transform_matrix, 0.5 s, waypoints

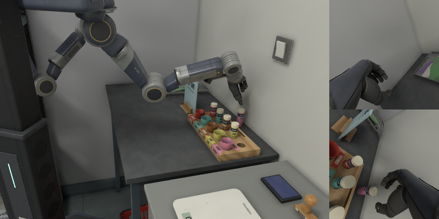R 399 -695 999, 8 -44 -89, 98 17 0, 43, tips 15 17 124, 24 76 125, 6 76 125, -10 40 66, -22 39 59. L 567 -43 1111, 41 -21 -89, -91 -3 -41, 28, tips 15 -25 125, 21 -68 126, 4 -68 125, -12 -69 121, -27 -71 109. Base. Camera -696 -636 1451, 87 22 -44, 26 -97 3
right matrix: -0.155 0.985 0.077 0.399 0.881 0.173 -0.440 -0.695 -0.446 0.000 -0.895 0.999; gripper: 0.043; thumb: 0.015 0.017 0.124; index: 0.024 0.076 0.125; middle: 0.006 0.076 0.125; ring: -0.010 0.040 0.066; little: -0.022 0.039 0.059
left matrix: -0.060 -0.911 0.407 0.567 -0.976 -0.032 -0.214 -0.043 0.208 -0.410 -0.888 1.111; gripper: 0.028; thumb: 0.015 -0.025 0.125; index: 0.021 -0.068 0.126; middle: 0.004 -0.068 0.125; ring: -0.012 -0.069 0.121; little: -0.027 -0.071 0.109
base: 0.000 0.000 0.000

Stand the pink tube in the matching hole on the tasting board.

right matrix: -0.307 0.934 0.181 0.419 0.810 0.356 -0.465 -0.709 -0.499 0.004 -0.866 0.978; ring: -0.010 0.040 0.065
left matrix: -0.060 -0.911 0.407 0.567 -0.976 -0.031 -0.214 -0.043 0.208 -0.410 -0.888 1.111; thumb: 0.015 -0.025 0.124; index: 0.021 -0.069 0.126
